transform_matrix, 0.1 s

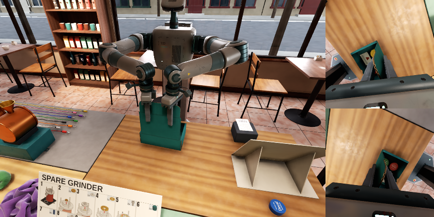R 676 14 201, 0 -1 -100, -96 -29 1, 27. L 674 146 201, 0 0 -100, 96 -28 0, 27. Base. Camera 1369 303 756, -80 -24 -56, -28 96 -1
right matrix: 0.292 -0.956 -0.003 0.676 -0.956 -0.292 -0.008 0.014 0.006 0.006 -1.000 0.201; gripper: 0.027
left matrix: 0.278 0.961 -0.005 0.674 0.961 -0.278 0.000 0.146 -0.002 -0.004 -1.000 0.201; gripper: 0.027
base: 0.000 0.000 0.000

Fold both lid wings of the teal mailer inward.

right matrix: 0.264 -0.965 -0.006 0.678 -0.965 -0.264 -0.007 0.015 0.005 0.007 -1.000 0.201; gripper: 0.000
left matrix: 0.249 0.969 -0.004 0.677 0.969 -0.249 -0.002 0.145 -0.003 -0.004 -1.000 0.201; gripper: 0.000
